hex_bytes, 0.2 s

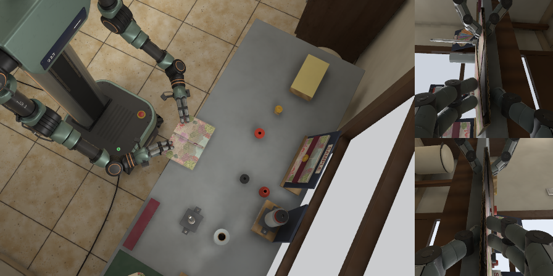R -145 1426 384, 93 7 36, 7 -100 3, 0, tips 0 -8 145, 12 9 146, -12 10 146. L -84 1425 497, 19 7 -98, -1 100 7, 14, tips 0 17 145, 12 -15 147, -12 -15 147. Base. Camera 2189, 1 96 28, 100 -1 0

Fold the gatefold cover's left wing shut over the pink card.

800800800800800800FFF8008008008007F97EF800800800800800800800800800F278007E9800800817802800819801800800800
